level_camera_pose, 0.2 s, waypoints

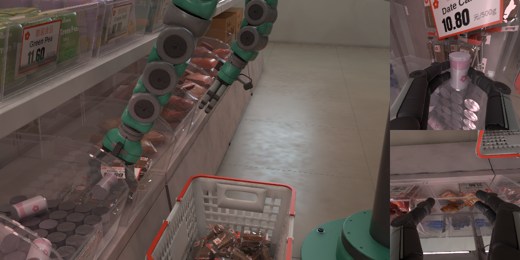R 49 421 1416, -51 85 12, -22 0 -97, 77, tips 0 -48 146, 12 47 147, -12 47 147. L -211 501 1013, -47 87 13, 83 49 -26, 28, tips 0 30 146, 12 -15 147, -12 -14 147. Camera 593, 0 34 94, 100 -1 0
R512605604449585512478500403077t500500500i500500500m500500500 L447625503453587513583549474028t500500500i500500500m500500500

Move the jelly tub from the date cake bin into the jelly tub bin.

Ri500500499 L448623503452587512583549473013t500491498i500506498m500506497
